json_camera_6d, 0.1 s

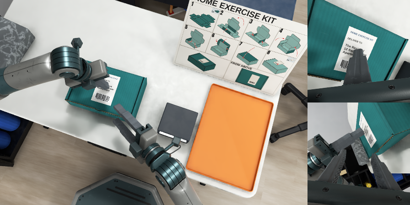R -118 42 894, -64 -61 47, -15 69 71, 60. L -175 -61 979, 24 18 95, 94 -29 -18, 0. Base. Camera 1767, 0 -27 -96
{"right": {"position": [-0.118, 0.042, 0.894], "rotation": [0.757, -0.382, 0.530, -0.147, 0.691, 0.708], "gripper": 0.060}, "left": {"position": [-0.175, -0.061, 0.979], "rotation": [-0.240, -0.940, 0.240, 0.941, -0.286, -0.180], "gripper": 0.000}, "base": [0.000, 0.000, 0.000]}

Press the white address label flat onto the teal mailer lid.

{"right": {"position": [-0.094, 0.050, 0.875], "rotation": [0.755, -0.384, 0.531, -0.147, 0.690, 0.708], "gripper": 0.060}, "left": {"position": [-0.177, -0.052, 0.993], "rotation": [-0.240, -0.939, 0.246, 0.941, -0.287, -0.177], "gripper": 0.000}, "base": [0.000, 0.000, 0.000]}
